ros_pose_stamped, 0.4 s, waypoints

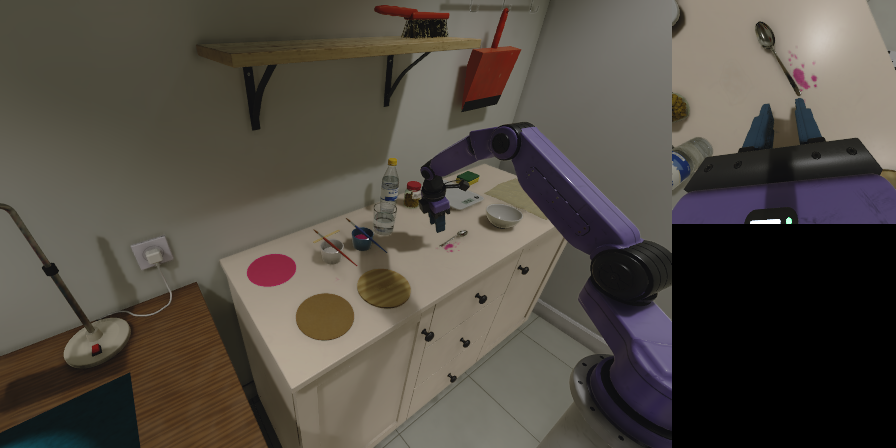R 574 -257 79, -3 -32 -95, -93 36 -9, 32. Camera 54 490 646, 69 -47 -55, -56 -83 0
pose: {position: {x: 0.5742, y: -0.2574, z: 0.0792}, orientation: {x: 0.551, y: -0.819, z: 0.124, w: 0.103}}
gripper: {position: 0.0325}

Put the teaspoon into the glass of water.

pose: {position: {x: 0.5531, y: -0.2976, z: 0.0642}, orientation: {x: 0.651, y: -0.731, z: 0.145, w: 0.144}}
